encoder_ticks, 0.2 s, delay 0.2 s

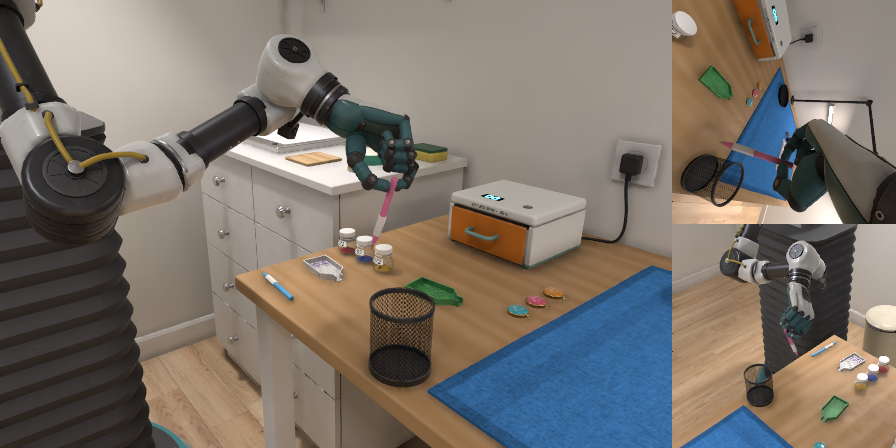R joints 2 40 113 -7 -85 5, 410 -526 218, -16 -68 -72, 98 -20 -2, 0, tips 18 35 106, 19 54 108, 6 44 66, -10 42 59, -21 41 53. Torso joints 366. Camera -38 -995 404, 56 76 -34, 80 -60 -1
2071,2508,3334,1965,1075,2104,0,18,35,106,19,54,108,6,44,66,-10,42,59,-21,41,53,366

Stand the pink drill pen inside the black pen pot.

1979,2569,3285,1813,1135,2159,0,18,38,105,20,51,106,6,44,66,-10,42,59,-21,41,53,366
